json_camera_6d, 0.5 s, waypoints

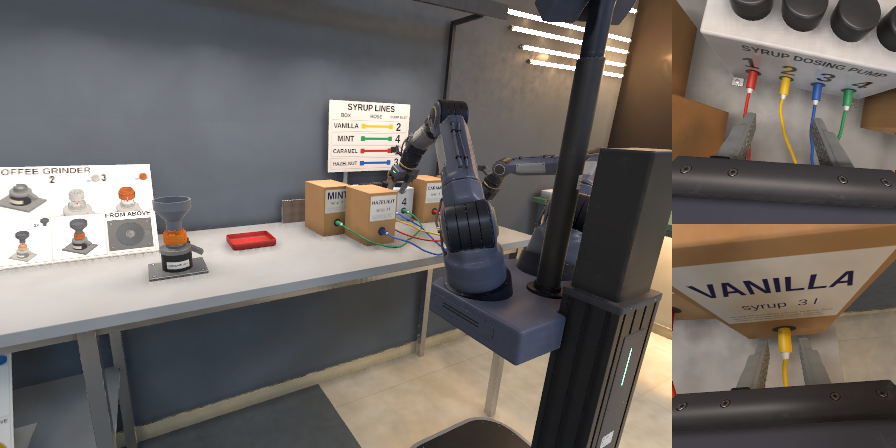R 611 -83 1628, -28 65 71, 89 -10 44, 32. L 239 -131 1471, -25 71 65, 85 -17 51, 60. Base. Camera 1293, 3 -96 -26
{"right": {"position": [0.611, -0.083, 1.628], "rotation": [-0.357, -0.755, 0.550, 0.891, -0.098, 0.444], "gripper": 0.032}, "left": {"position": [0.239, -0.131, 1.471], "rotation": [-0.472, -0.679, 0.562, 0.845, -0.168, 0.507], "gripper": 0.060}, "base": [0.000, 0.000, 0.000]}

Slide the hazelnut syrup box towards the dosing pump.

{"right": {"position": [0.617, -0.098, 1.613], "rotation": [-0.359, -0.762, 0.540, 0.887, -0.097, 0.452], "gripper": 0.032}, "left": {"position": [0.232, -0.167, 1.405], "rotation": [-0.699, -0.513, 0.497, 0.693, -0.317, 0.647], "gripper": 0.060}, "base": [0.000, 0.000, 0.000]}
